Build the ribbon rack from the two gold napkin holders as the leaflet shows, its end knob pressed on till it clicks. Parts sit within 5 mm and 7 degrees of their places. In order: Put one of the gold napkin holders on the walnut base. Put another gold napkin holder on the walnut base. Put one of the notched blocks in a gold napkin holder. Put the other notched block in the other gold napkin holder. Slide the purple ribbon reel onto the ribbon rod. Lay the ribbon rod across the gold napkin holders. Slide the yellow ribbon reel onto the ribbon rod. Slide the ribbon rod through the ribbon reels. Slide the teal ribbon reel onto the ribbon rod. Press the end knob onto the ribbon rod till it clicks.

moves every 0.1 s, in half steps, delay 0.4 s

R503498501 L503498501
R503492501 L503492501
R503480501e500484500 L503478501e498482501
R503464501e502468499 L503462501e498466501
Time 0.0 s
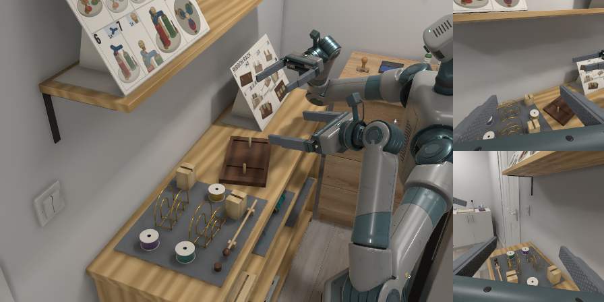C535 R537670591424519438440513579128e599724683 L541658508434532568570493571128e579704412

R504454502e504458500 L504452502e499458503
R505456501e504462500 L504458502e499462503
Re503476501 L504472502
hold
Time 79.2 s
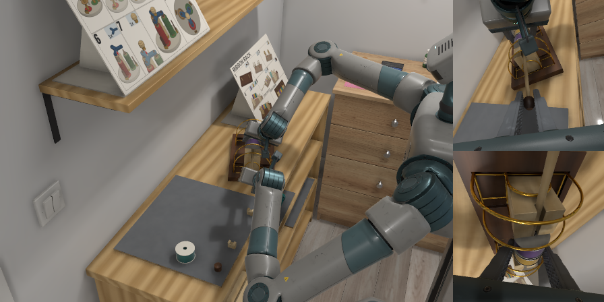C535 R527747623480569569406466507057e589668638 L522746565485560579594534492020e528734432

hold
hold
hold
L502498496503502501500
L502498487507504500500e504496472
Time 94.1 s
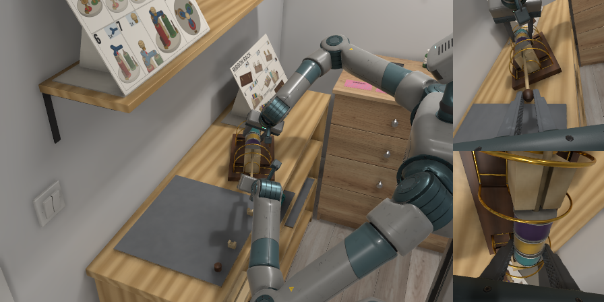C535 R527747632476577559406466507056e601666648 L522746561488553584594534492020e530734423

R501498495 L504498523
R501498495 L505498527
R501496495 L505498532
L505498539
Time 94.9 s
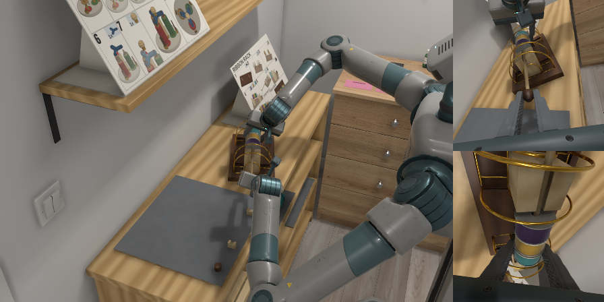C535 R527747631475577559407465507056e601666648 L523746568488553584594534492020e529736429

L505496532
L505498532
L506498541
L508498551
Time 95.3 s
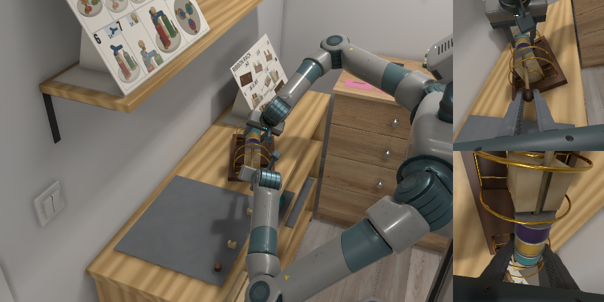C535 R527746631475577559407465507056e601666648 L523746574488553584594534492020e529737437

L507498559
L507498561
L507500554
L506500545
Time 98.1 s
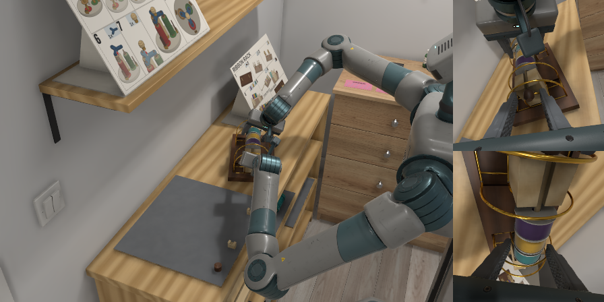C535 R528745632475577558407465507071e603664649 L525745589488553584594534492045e528738452

R466484355460498510500 L451494368
R461490346455498511500 L446496364e507448349
R460494340453498512500 L447496361e513438347
R460494340451498511500 L445496362e520430350
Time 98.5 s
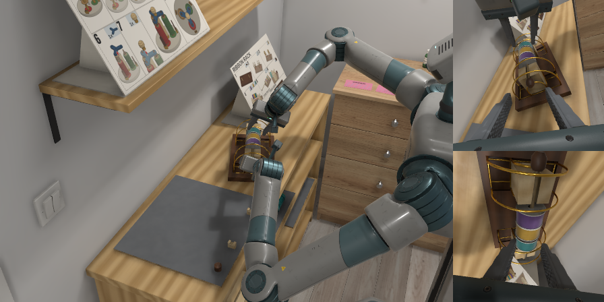C535 R530734621473581551407463510050e601658647 L523739573488553584594534492085e527734435

R459496338451498511500 L445496362
R460496340451498511500e456534466 L445496362
R460498340451496508500e454538462 L445496362
R460498340451496508500e457540463 L445496362
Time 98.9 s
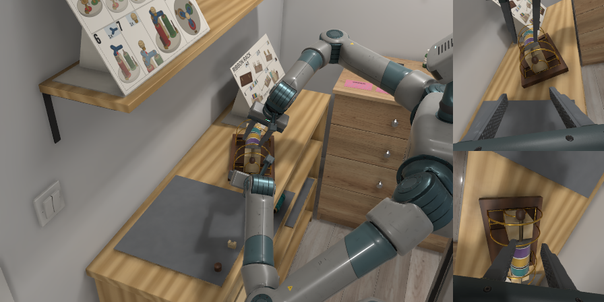C535 R523732597468590531409461518050e594660642 L514739551488553584594534492085e529725410

R460496340450498507500 L445496362
R462498339450498507500 L445498362
R463498341449498505500 L445494362
R464502342451496504500 L444496364
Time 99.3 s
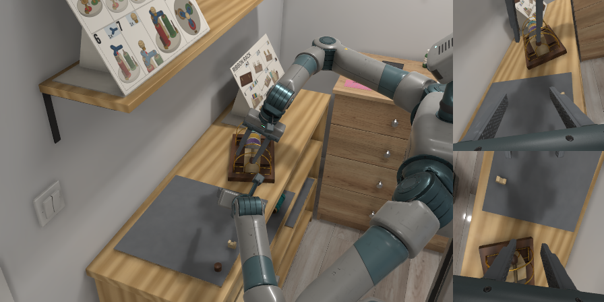C535 R517732571463593506411463527050e587666637 L505739529488553584594534492085e535712388

R462510343450496502500 L446496364
R463522345450496502500e464586444 L447496366
R463538349449496500500e470598443 L449494368
R466550355449496500500 L452494382
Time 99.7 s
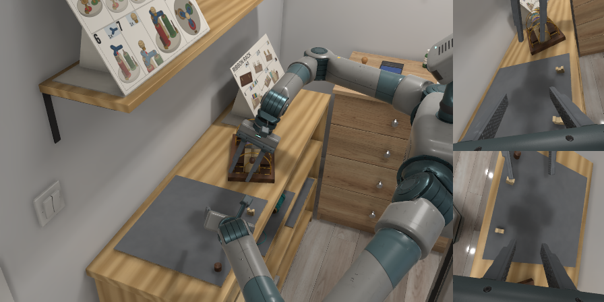C535 R510732545461590481412470535050e580674629 L496739507488553584594533492085e544700373

R468558358450496498500 L462494402
R469562362451496499500 L472496430
R468560365452496498500 L485496460
R474556378455496499500
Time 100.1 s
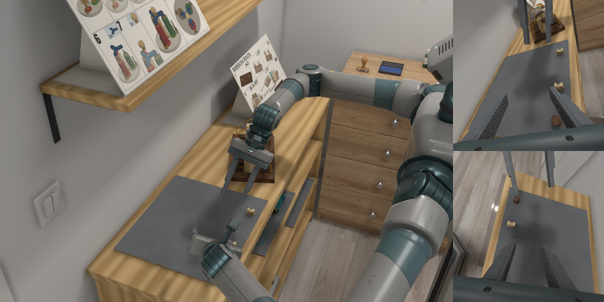C535 R504736520462582456411481540050e574688620 L487738485488553584594533492085e552692364

R479546398462498499500
R486532429473498502500
R493518462485500502500
R498508485
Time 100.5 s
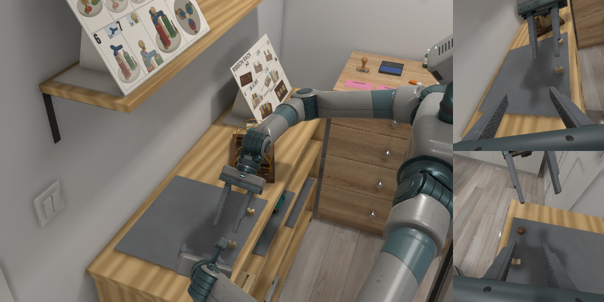C535 R499746497466568435409494542050e572707608 L483738473488553584594533492085e555689361

hold
hold
hold
hold
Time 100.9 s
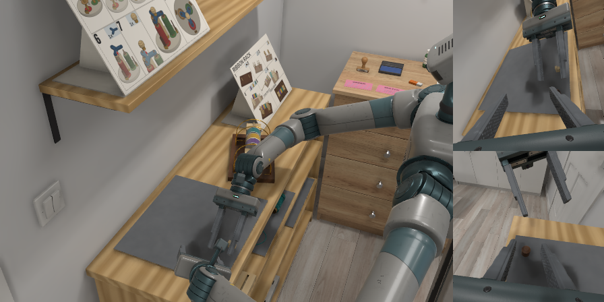C535 R496751486467558426409500541050e573715602 L483738473488553584594533492085e555689361

hold
L504498502
R504498502 L505498504
hold
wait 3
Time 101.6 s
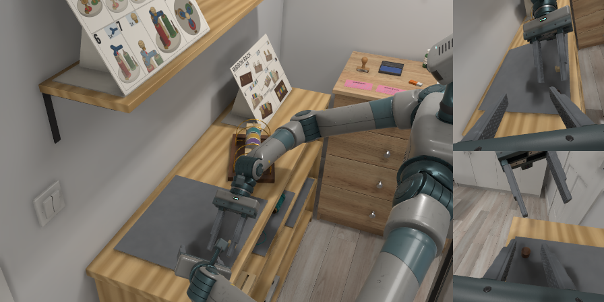C535 R496751485466558426409500541050e573715601 L483738473488553584594534492085e555689361

R503512493
R502526487
R499538482
R496540481
R495538484
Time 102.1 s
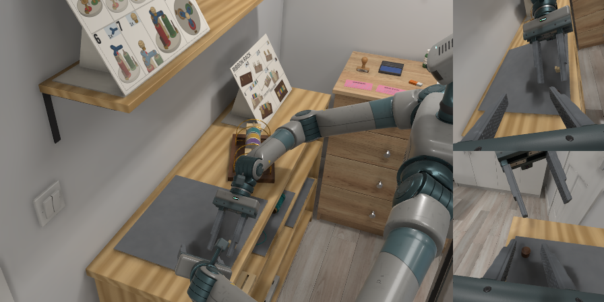C535 R496751486466558426409500541050e573716601 L483738473488553584594534492085e555689361

R496534486
R499522491
hold
hold
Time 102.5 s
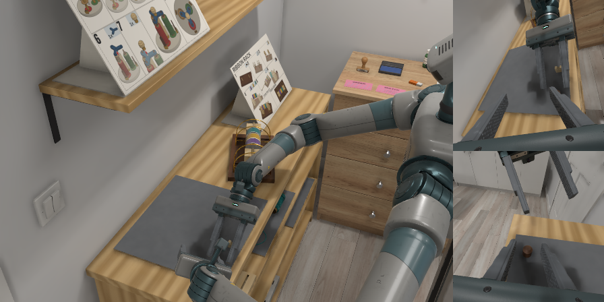C535 R495757483467558425409500541050e573719598 L483738473488553584594534492085e555689361

R503498501500500500460
R503498501500500500460
R503498501500500500461
hold
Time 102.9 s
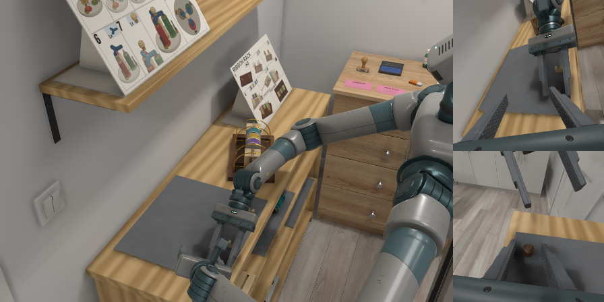C535 R495761481466558426409500541050e574721596 L483738473488553584594534492085e555689361

hold
hold
R502472503
R503446505499500498500
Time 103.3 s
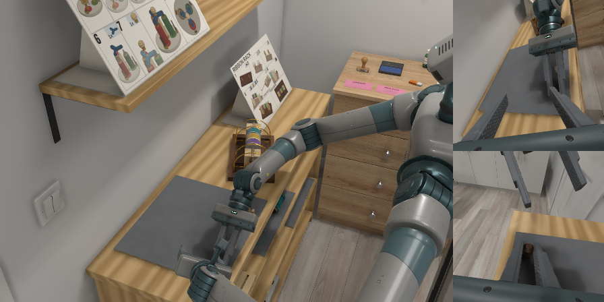C535 R495761481466558426409500541021e574721596 L483738473488553584594534492085e555689361

R504414514498504497500e486454523
R509398523495508491500e489448532
R513390537491516489500e497448546
R516388551488520484500 L503498505501500502460
R520388568485526479500 L513498525
R523390582483530475500 L524498551
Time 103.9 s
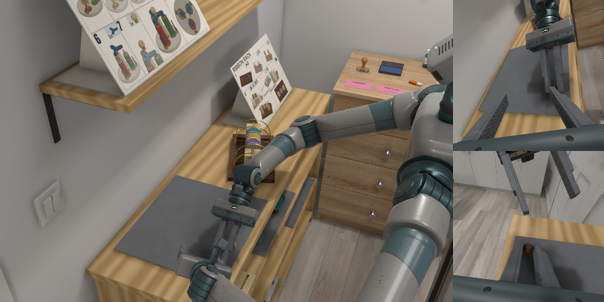C535 R495753482466558426409501542021e572715599 L483738473488553584594534492085e555689361

R527394596482532474500 L537498585
R531404605480532475500 L547500609
R532416616479532473500 L552500625498500501500
R534428622479532473500 L556500632
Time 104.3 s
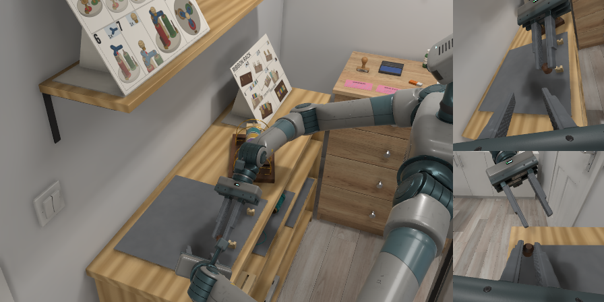C535 R497733492462556426417515554021e574708609 L484738476488552584594534492045e554690362

R535444628479534473500e571482591 L557498634
R538458633477532474500 L558498635
R538472638478532476500 L558498635
R539484640478530476500 L558498635e441566596
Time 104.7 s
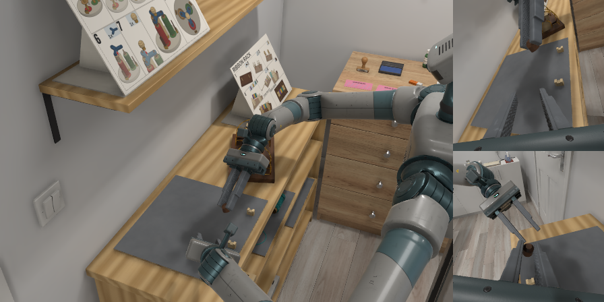C535 R501720508457554428430530564021e582704624 L490739492488553584594534492045e548697368

R539490640478530476500 L558498635e443568604
R539496640478528476500 L558498635
R539496640479528477500 L558498635500498500500
R539498640478528478500 L558498635
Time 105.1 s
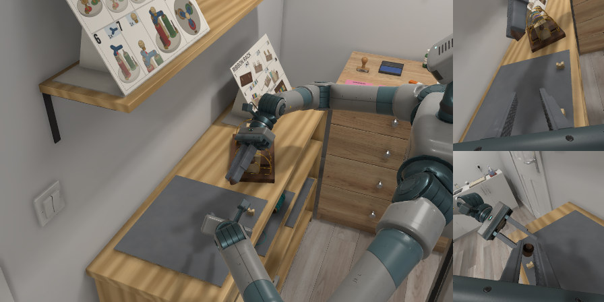C535 R507714529452552430448548571021e596703639 L499739514488553584594534492045e539707381

R539498640478528478500 L558498635
R539498642478528478500e613490551 L558500635
R539498642476528479500e608486545 L558500635
R538498641476528479500 L557500634
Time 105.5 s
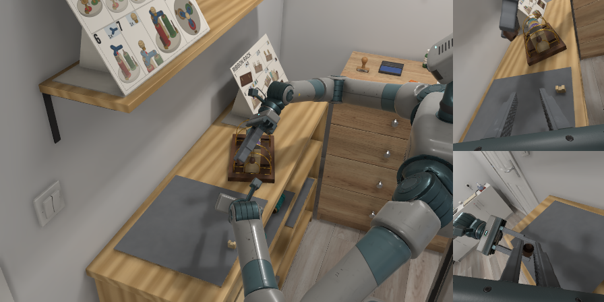C535 R512713552447551432467562572021e614703650 L507739536488553584594534492045e531719400

R538496638476528479500 L555498630e489542649
R538496638476528479500 L554498624499498503500e495532643
R538496638476528479500 L547498605e500524624
R538498638473528479500 L539500584
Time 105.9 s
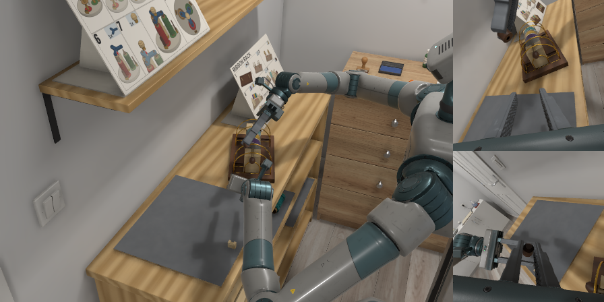C535 R518713575443549434486573566021e632701658 L516740558487553584594534492045e527730423

R537500639474528480500 L524498551500500500500
R538504638473528479500
R537512636473528479500
R536520634472528480500
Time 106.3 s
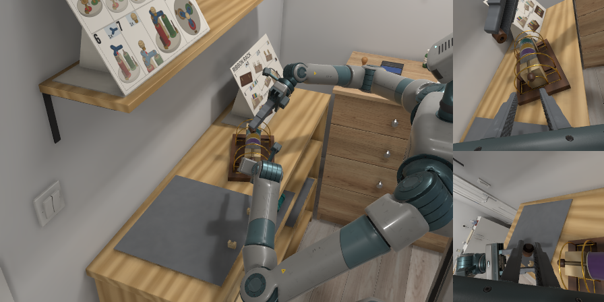C535 R524713597438547437505583556021e648698662 L524740577487554583594535493045e526734444

R535534633472528480500
R534546631470528481500
R533560625470528481500
R532572616470528481500
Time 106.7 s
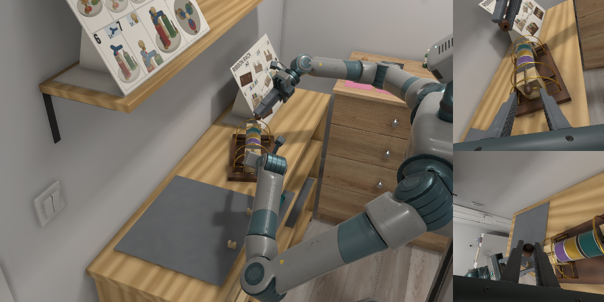C535 R530714620434545440523588541021e660696664 L526740582487554583594535493045e526735448

R530580608470528481500
R528584597473526481500
R521578578476522484500
R516564558483518487500
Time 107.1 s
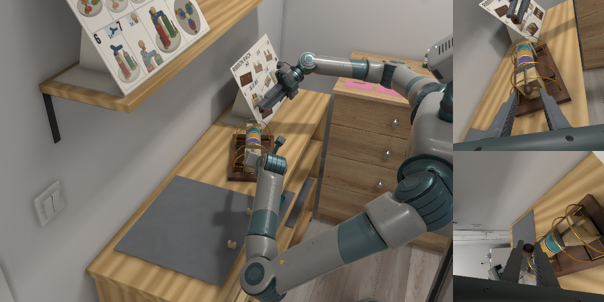C535 R535722641430542443538590521021e666697663 L526740582487554583594535493045e526735448

R511542533
R505520516495506496500
R503506505
hold
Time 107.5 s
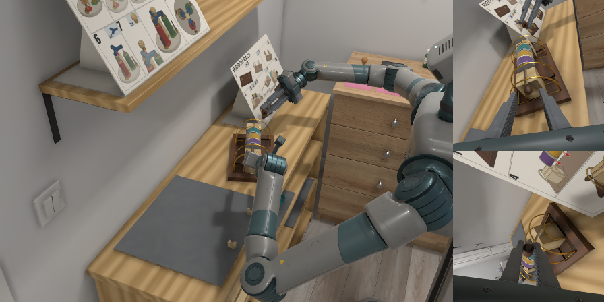C535 R539737658426541446549587499021e668701662 L526740582487554583594535493045e526735447

hold
hold
hold
hold
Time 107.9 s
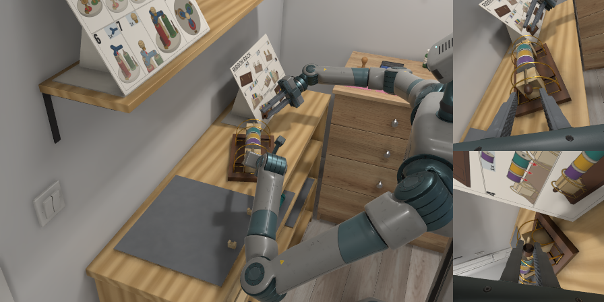C535 R540739660425541447550586496021e668702662 L526740582487554583594535493045e526735447

R499496494 L500498496
hold
R499496494
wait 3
L499506510
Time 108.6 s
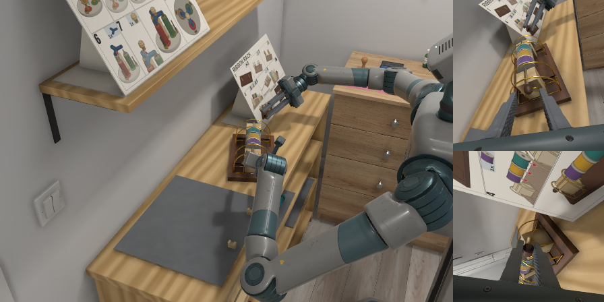C535 R539739660425541447550586496021e668702662 L526740582487554583594535493045e526735447

L497516523
L496524533
L495526538
L496524535
L495522531
